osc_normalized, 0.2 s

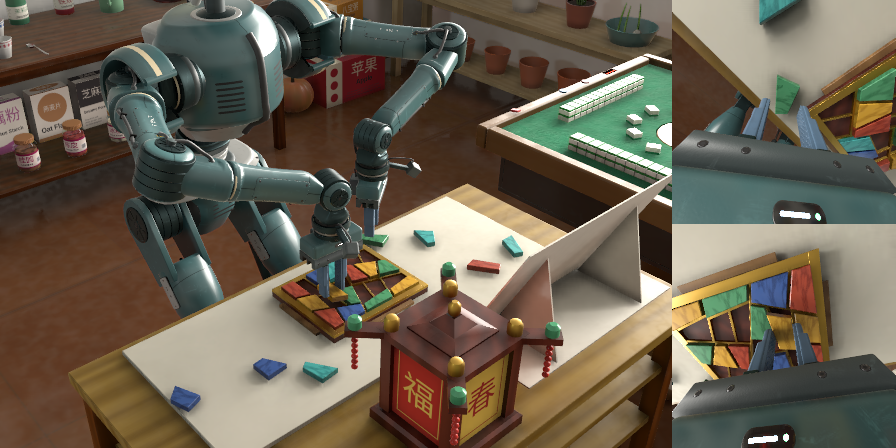R 441 -115 64, 0 0 -100, -18 -98 0, 26. L 346 112 54, 0 0 -100, 50 -87 0, 39. Base. Camera 1298 -1035 991, -57 62 -53, 74 67 -1

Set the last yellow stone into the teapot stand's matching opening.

[0.001, 0.000, -0.015, 0.000, 0.000, 0.000, 0.61, 0.000, 0.001, -0.016, 0.000, 0.000, 0.000, 0.29, 0.000, 0.000, 0.000]
